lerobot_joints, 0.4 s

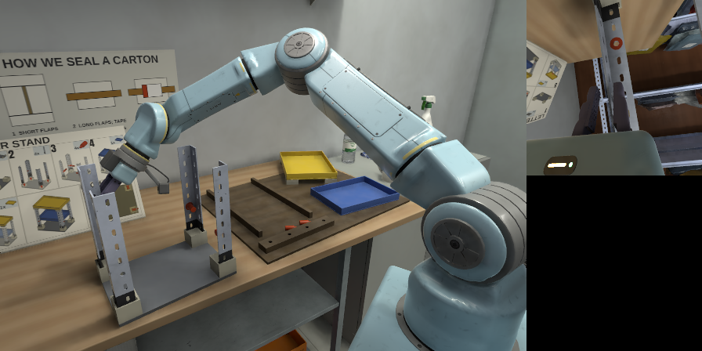R joints 24 57 52 83 -11 37 -75, 703 167 185, 25 66 -71, -93 36 0, 21. Torso joints 579. Base. Camera 90 480 480, 52 -77 -38, -83 -56 -1
{"j1.pos": 23.9, "j2.pos": 56.8, "j3.pos": 51.5, "j4.pos": 82.6, "j5.pos": -10.8, "j6.pos": 37.1, "j7.pos": -75.1, "grip.pos": 29, "t1.pos": 578.6, "forward.pos": 0.0, "left.pos": 0.0, "turn_left.pos": 0.0}

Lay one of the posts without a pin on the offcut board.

{"j1.pos": 23.0, "j2.pos": 59.1, "j3.pos": 52.0, "j4.pos": 80.0, "j5.pos": -11.9, "j6.pos": 39.1, "j7.pos": -77.4, "grip.pos": 29, "t1.pos": 578.6, "forward.pos": 0.0, "left.pos": 0.0, "turn_left.pos": 0.0}
